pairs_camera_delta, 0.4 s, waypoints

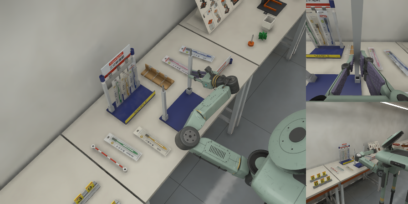R 213 -144 1796, -69 -25 68, 63 -66 40, 15. Base. Camera 1611, -6 -56 -83

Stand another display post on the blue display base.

position x=+1 y=+4 z=+7 rotation rx=+0.3 ry=-0.4 rz=+0.2 grip=-15
